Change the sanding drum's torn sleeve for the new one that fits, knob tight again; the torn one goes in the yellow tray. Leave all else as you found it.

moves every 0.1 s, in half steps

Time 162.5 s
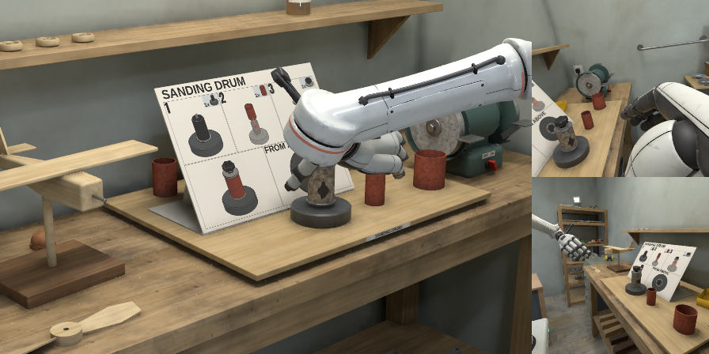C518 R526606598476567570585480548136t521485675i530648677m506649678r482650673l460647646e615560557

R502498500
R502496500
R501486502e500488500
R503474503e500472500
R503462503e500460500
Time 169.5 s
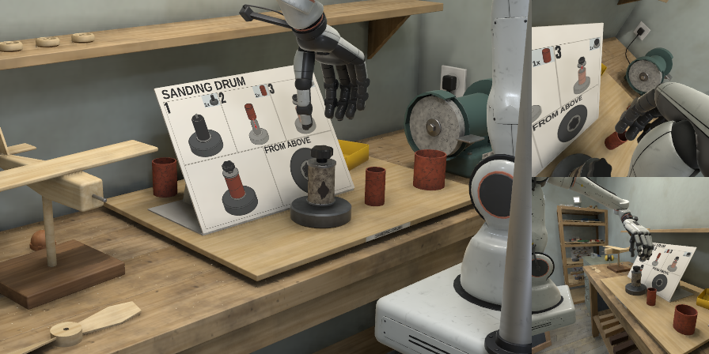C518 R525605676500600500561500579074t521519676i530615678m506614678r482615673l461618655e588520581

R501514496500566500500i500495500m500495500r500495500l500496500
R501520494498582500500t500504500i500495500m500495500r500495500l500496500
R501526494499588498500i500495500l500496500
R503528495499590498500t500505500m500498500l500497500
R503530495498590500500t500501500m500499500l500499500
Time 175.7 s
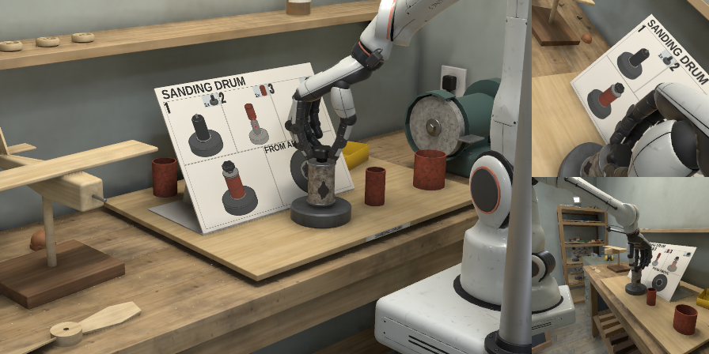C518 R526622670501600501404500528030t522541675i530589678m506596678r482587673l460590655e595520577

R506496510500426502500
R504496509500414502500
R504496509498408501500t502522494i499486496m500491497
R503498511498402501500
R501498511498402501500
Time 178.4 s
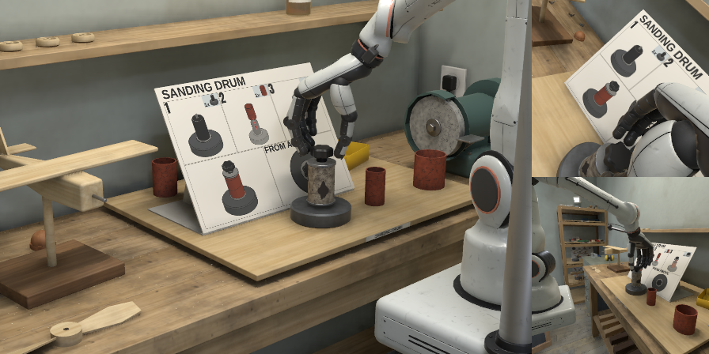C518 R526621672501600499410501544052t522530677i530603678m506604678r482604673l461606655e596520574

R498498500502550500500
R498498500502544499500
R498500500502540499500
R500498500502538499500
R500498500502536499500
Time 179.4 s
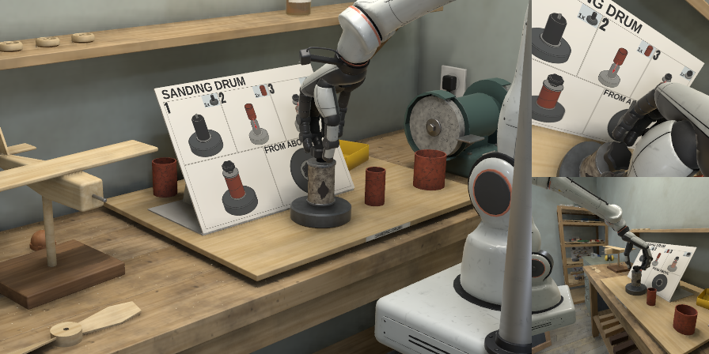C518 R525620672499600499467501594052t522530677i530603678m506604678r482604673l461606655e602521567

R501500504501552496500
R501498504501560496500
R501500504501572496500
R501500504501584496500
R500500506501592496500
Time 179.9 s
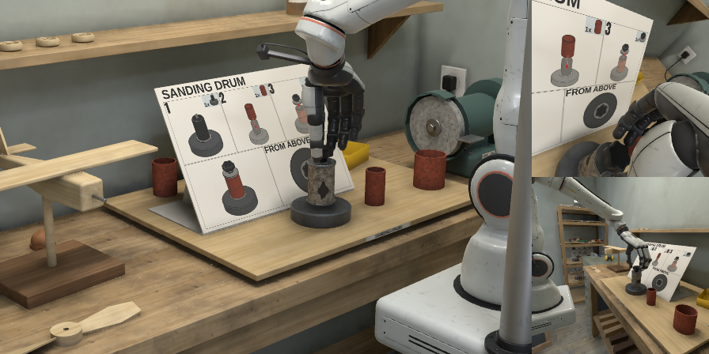C518 R525620673499600500530500595052t522530677i530603678m506604678r482604673l461606655e594520577

R501502504499598498500
R501502504497602497500
R503502503497604495500
R503502503497602495500
R506504501497600497500
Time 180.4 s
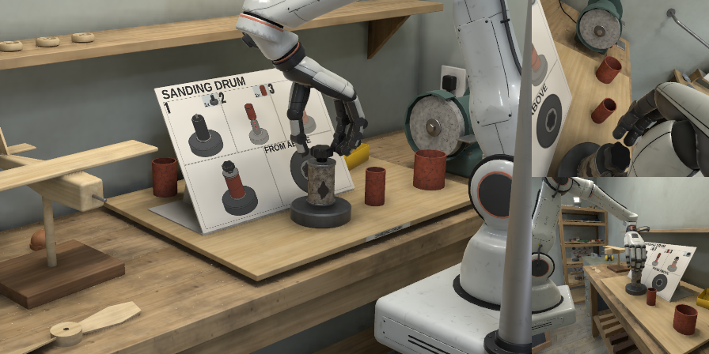C518 R526620675500600501596500529052t522530677i530603678m506604678r482604673l461606655e571525596

R506504500496602499500
R506502500498604500500
R506500500498604500500
R507500498498600500500
R505500497498584501500
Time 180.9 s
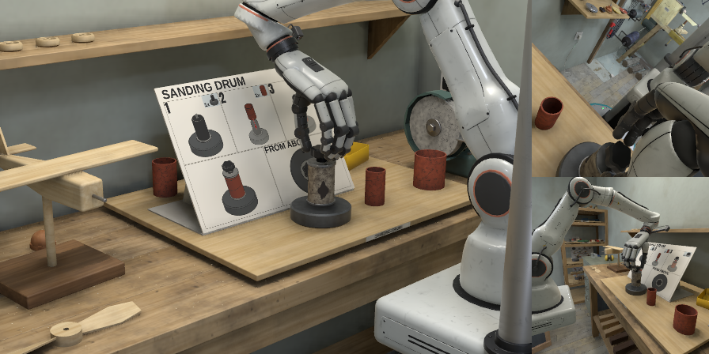C518 R527621675501600501578500437052t522530677i530603678m506604678r482604673l461606655e563535614

R505500497498562501500
R505500497498532501500
hold
R500498498500502502500
hold
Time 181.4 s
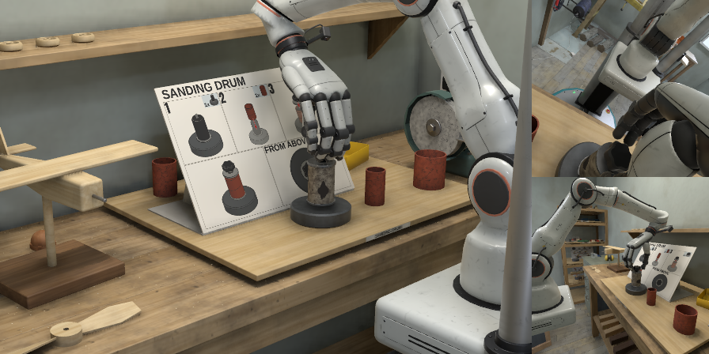C518 R527621674500600500556500417052t522530677i530603678m506604678r482604673l461606655e564536617

hold
R502498499500498500500t500503500i500496500m500498500r500497500l500498500
Rt500509500i500491500m500492500r500491500l500493500
Rt500512500i500487500m500488500r500488500l500489500
Rt500512500i500492500m500488500r500489500l500489500
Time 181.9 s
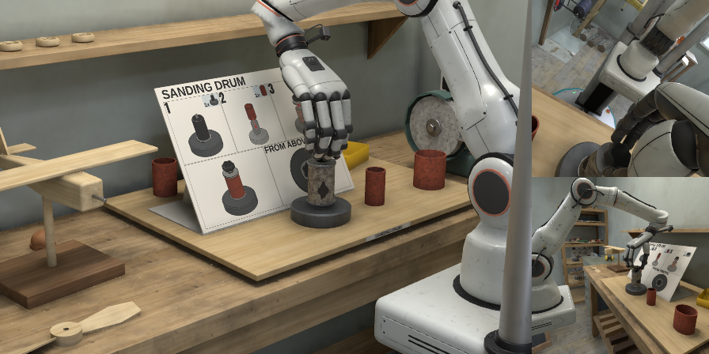C518 R527621674500600500556500417037t522537677i530595678m506597678r482596673l461599655e564536617

Rt500500499i500498500m500499500r500494500l500495500
R500500500500496502500t500509497i500494498m500498498l500497500
R500502500500476502500t501520494i499489496m500496497
R500504500500452500500t502527492i499485495m501492497
R498502500502426500500
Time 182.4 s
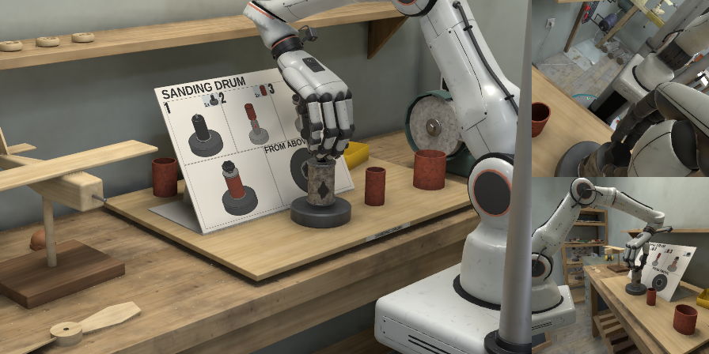C518 R527621675499600500576500435033t522540676i530593678m505596677r482590673l461593655e563536616

R498502500502406500500i499485496l500499500
R498502500502398499500
R498502500502396499500
R499502498500396500500
R499500498500396500500
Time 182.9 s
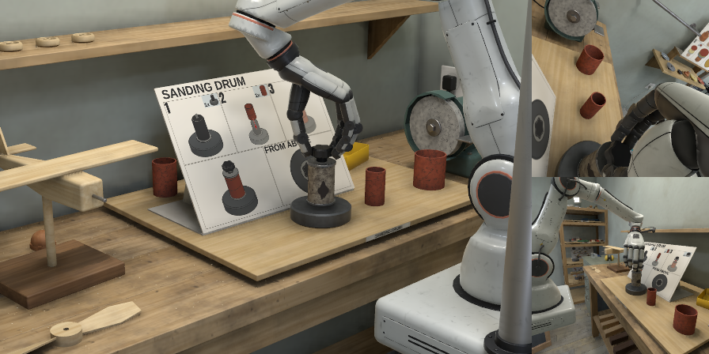C518 R525621675500600499597500526033t522540676i530593678m506596677r482590673l461592655e568527599

R501500496502398500500
R501500496503398503500
R501500496501398502500
R501500496501398502500
R503500495501402502500
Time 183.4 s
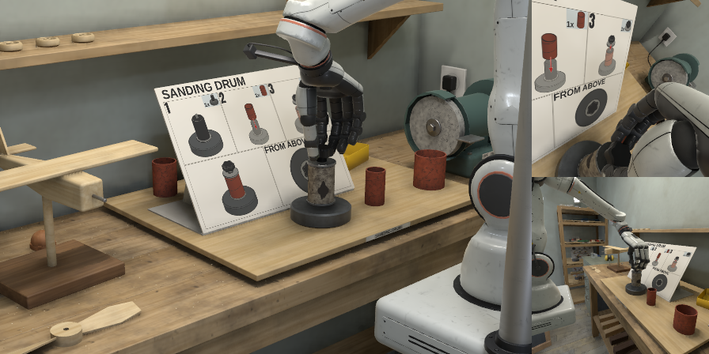C518 R525621673501600499532501595033t522540676i530593678m506595677r482590673l461592655e590520580

R503500495501408504500
R503502497501422504500
R503502497501436504500
R503500497501446504500
R503500497500454502500
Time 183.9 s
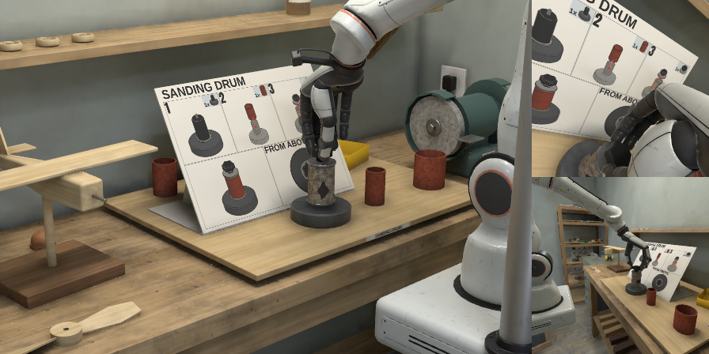C518 R525621672501600500466500594033t522540676i530593678m506596677r482590673l461592655e601520568

R502500499500460502500
R502500499499464504500t500525493i500485496
R502500499499466504500
R502500499500466502500
R500500498500464500500
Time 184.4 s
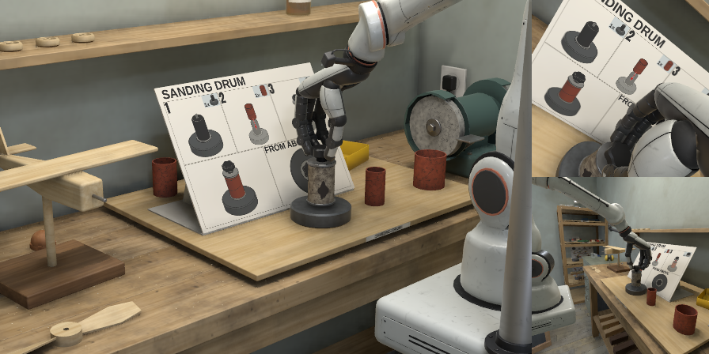C518 R526621672501600501436500577033t521540676i531593678m506596678r482590673l461592655e601521567

R500500498500462502500
R502500500500460502500
R502500500498458501500
R502500500498454501500
R502498500500448502500
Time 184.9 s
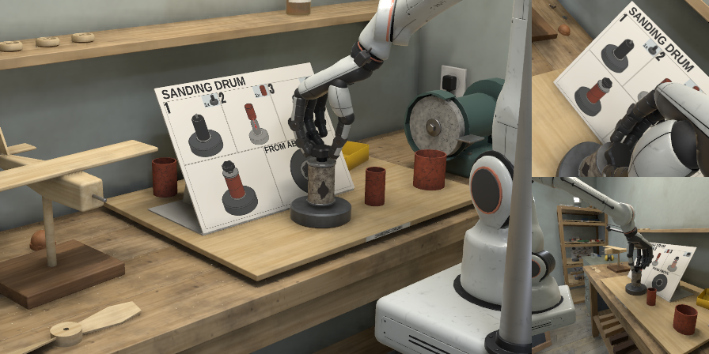C518 R526621671500600500411500545033t521540676i531592678m506596678r482590673l461592655e597520572

R502498500500442502500
R502500500500434502500
R502500500498424500500t503526492m500492497
R502500500498414500500
R503500503498408500500
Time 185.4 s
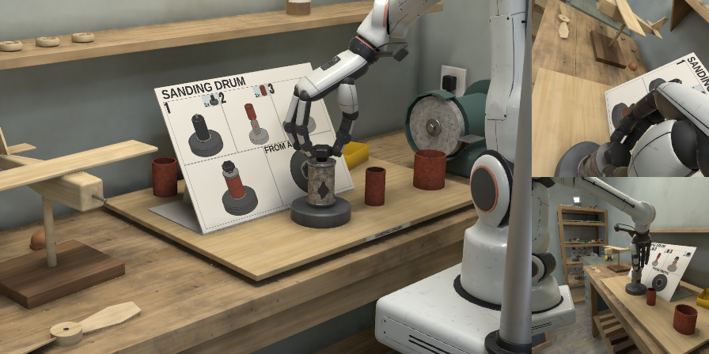C518 R527621672500600502403500474033t522540676i531592678m505595677r482590673l461592655e590521590

R503500503496402499500
R501500502496402499500
R501500502496418499500
R502500500497442497500
R500500500497468497500
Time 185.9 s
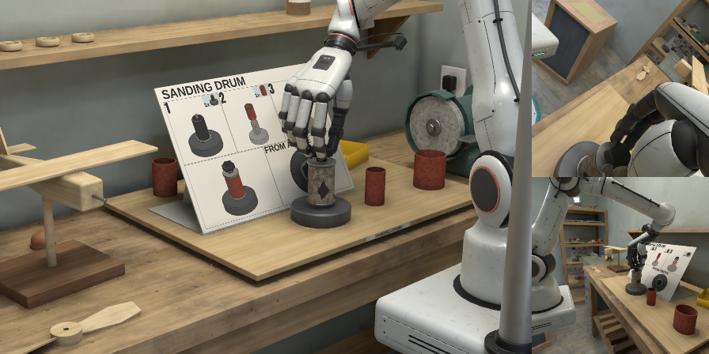C518 R528621673499600501445500416032t523540676i531593678m505595677r482590673l461592655e581528610

hold
Rt500525493
hold
Rt499519495i499489497m501494498
Rt500506498i500496499m500498499
R500498498500500498500t500499500i500501500m500501500r500501500l500501500
R501496496t500499500i500501500m500501500r500502500l500502500
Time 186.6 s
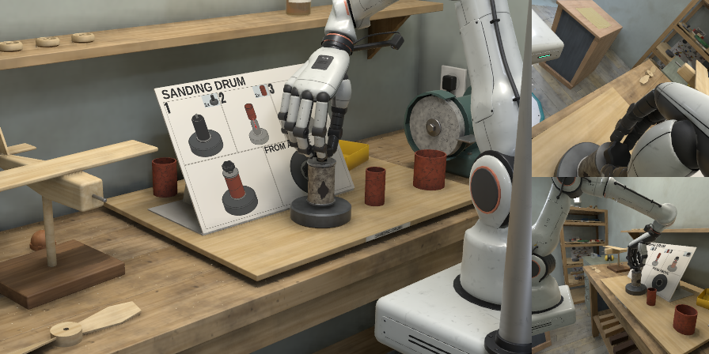C518 R528621673499600500447500415035t524539676i531594678m505596677r482590673l461592655e580529612

R501494496500504498500t500499500i500502500m500502500r500503500l500503500
R500496498500524500500t500499500i500502500m500503500r500503500l500503500
R501498496500546500500t500495500i500507500m500506500r500507500l500507500
R501498494500572500500t499492500i499508500m500506500r500512500l500512500
R501496494500592500500t498493500m500503500r500510500
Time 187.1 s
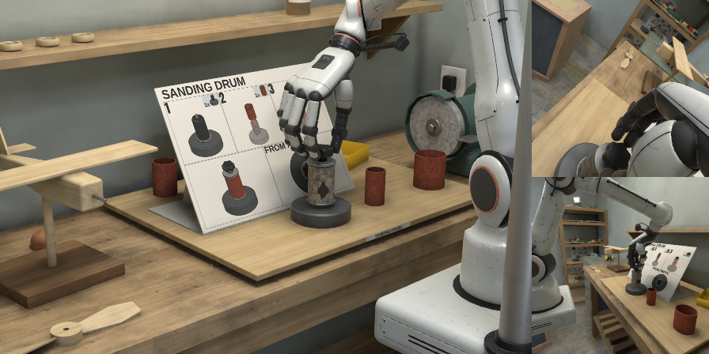C518 R527621672500600500427500431045t523534676i531599678m505601678r482596673l461599655e584525605

R500496494500598500500t498497500
R499496496502598500500t499500500
R499496496504590501500
R499496496504580501500
R499498498504570501500
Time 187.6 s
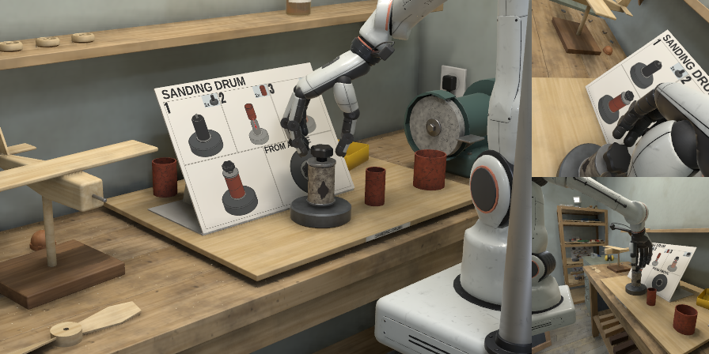C518 R526620672501600498401501513052t522529676i530604678m505603678r482604673l461607655e593520581

R498498500504564501500
R500498498502556499500
R500498498502550499500
R500500500502544499500
R500500500502540499500
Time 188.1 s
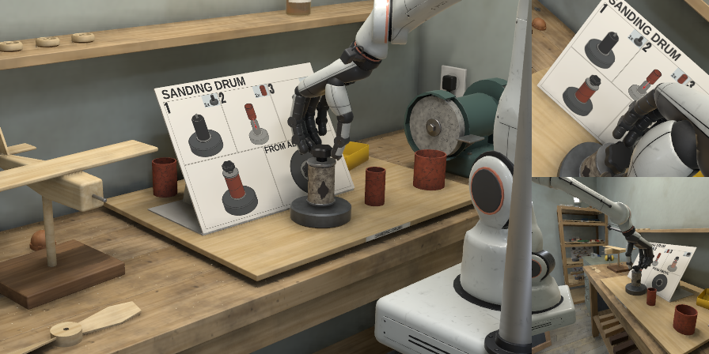C518 R526620672500600499423501564052t522529676i530604678m505603678r482604673l461607655e599520569

R500498502502538499500
R498498500502536499500
R498498500502536499500
R500500502502536499500
R500500502502538499500
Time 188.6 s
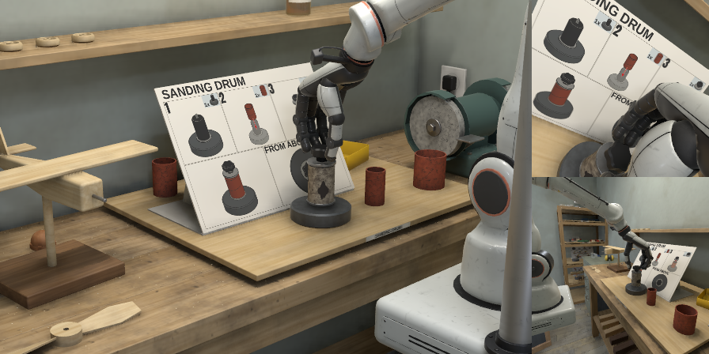C518 R525620672500600499453500589052t522529676i530604678m505603678r482604673l461607655e602521566

R500500502500540498500
R500500502500546498500
R501500504500554498500
R500498506501562496500
R500498506501574496500
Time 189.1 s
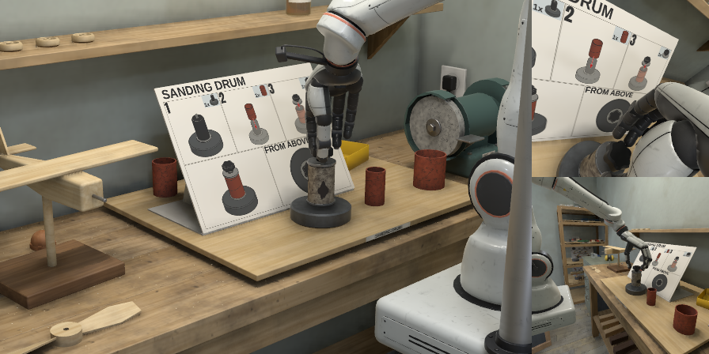C518 R525620673499600499500501600052t522529676i530604678m505603678r482604673l461607655e599520572

R499498506501586496500
R500500506501596496500
R500502506499600496500
R503502505499602496500
R503502505499604498500
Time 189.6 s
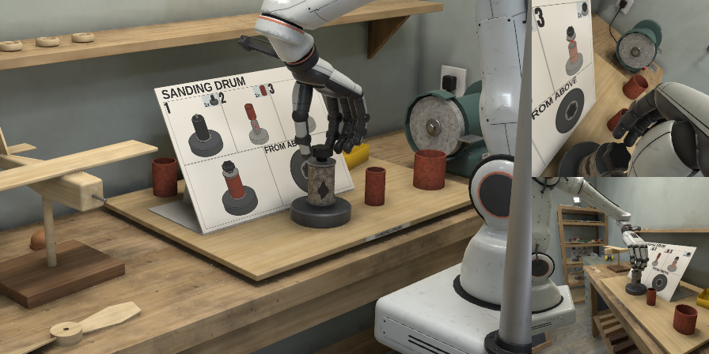C518 R525620674499600500572501569052t522529676i530604678m505603678r482604673l461607655e579522588

R505502503499602498500
R505502503497604497500
R506502501497604497500
R506502501499602498500
R508500500498602500500
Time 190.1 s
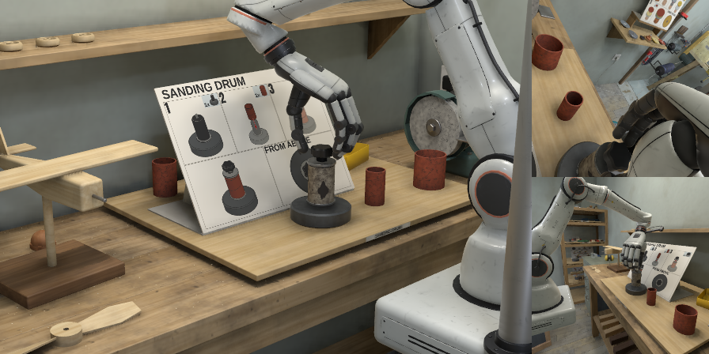C518 R526620674500600501595500468052t522529676i530604678m505603678r482604673l461607655e563532608

R508500500498600500500
R506500500498586500500
R505498497498562501500
R505498497500532502500
R504498499
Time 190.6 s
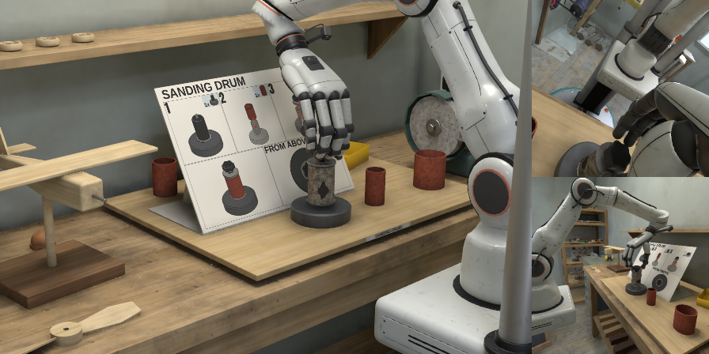C518 R527620674500600500554500416052t522529676i530604678m505603678r482604673l461607655e565536618

R502498499500502500500
R502498499500500500500
hold
hold
Rt500506500i500493499m500495500r500494500l500496500
Rt500511500i500488499m500489500r500488500l500490500
